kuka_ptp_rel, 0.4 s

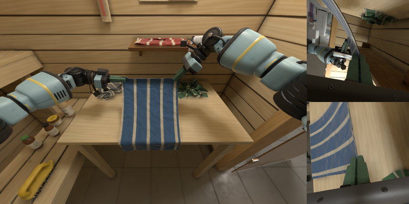R joints 128 23 -86 51 -59 79 -63, 681 -115 1006, 5 58 -81, 100 0 6, 2. L joints 111 39 -82 60 -18 59 94, 682 154 999, 17 -97 -17, 98 18 1, 2. Torso joints 356. Base. Head 0 42. Camera 215 0 1263, 74 0 -67, 0 -100 0

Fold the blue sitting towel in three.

R: PTP_REL {A1 0.02, A2 -0.31, A3 0.03, A4 -0.56, A5 0.01, A6 0.15, A7 -0.21}
R: GRIP(0.0)
L: PTP_REL {A1 0.05, A2 -0.13, A3 0.01, A4 -0.23, A5 -0.01, A6 0.11, A7 0.01}
L: GRIP(0.0)
